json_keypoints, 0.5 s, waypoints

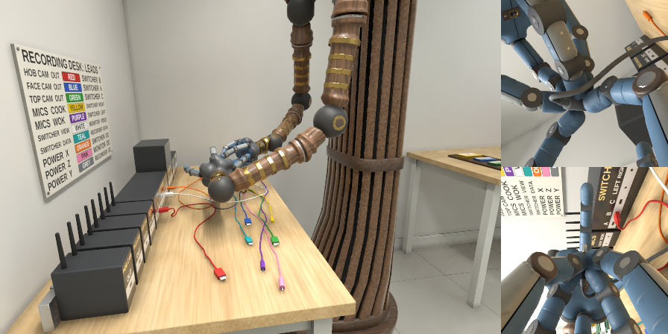R 485 20 168, 86 49 -13, -43 56 -71, 1, tips 0 -8 179, 12 0 180, 2 13 177, -16 -3 177. L 507 24 165, 2 -100 6, -14 -7 -99, 6, tips 0 12 161, 128 0 172, -1 -14 162, -116 0 177. Base. Camera 535 1170 436, -14 -96 -25, -99 15 -3
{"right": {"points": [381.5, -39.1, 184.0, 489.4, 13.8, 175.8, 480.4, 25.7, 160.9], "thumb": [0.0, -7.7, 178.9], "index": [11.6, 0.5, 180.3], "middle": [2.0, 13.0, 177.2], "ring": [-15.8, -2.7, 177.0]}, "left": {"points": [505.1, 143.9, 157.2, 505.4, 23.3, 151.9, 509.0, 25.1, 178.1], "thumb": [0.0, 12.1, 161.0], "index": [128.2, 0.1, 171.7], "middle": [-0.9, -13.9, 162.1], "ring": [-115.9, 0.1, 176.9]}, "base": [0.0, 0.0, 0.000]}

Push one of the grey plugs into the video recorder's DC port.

{"right": {"points": [381.3, -36.2, 183.8, 494.3, 10.5, 184.8, 473.9, 36.8, 151.6], "thumb": [0.0, -23.7, 179.5], "index": [24.3, -0.3, 178.6], "middle": [0.1, 25.2, 179.0], "ring": [-25.3, 0.5, 178.7]}, "left": {"points": [505.4, 140.8, 157.7, 506.1, 20.4, 155.8, 508.8, 21.8, 175.6], "thumb": [0.0, 7.6, 158.6], "index": [129.6, 0.5, 171.0], "middle": [0.1, -3.9, 155.2]}, "base": [0.2, 0.0, 0.000]}
